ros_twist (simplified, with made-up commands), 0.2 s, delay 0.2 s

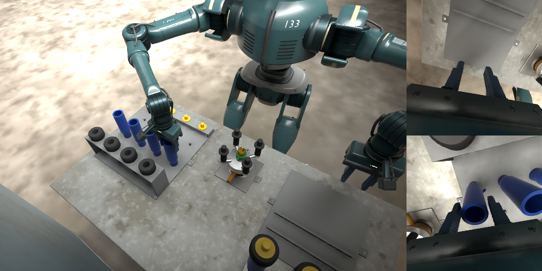R 483 -208 845, -1 -1 -100, -9 -100 1, 52. L 416 367 950, 1 0 -100, -4 -100 0, 40. Base. Camera 868 186 1537, -54 -34 -77, -48 88 -5

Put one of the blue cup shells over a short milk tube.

right_twist: {linear: {x: 0.000, y: -0.001, z: -0.002}, angular: {x: 0.00, y: 0.00, z: 0.00}}
right_gripper: {position: 0.037}
left_twist: {linear: {x: 0.000, y: 0.000, z: 0.000}, angular: {x: 0.00, y: 0.00, z: 0.00}}
left_gripper: {position: 0.040}
cmd_vel: {linear: {x: 0.000, y: 0.000}, angular: {z: 0.00}}
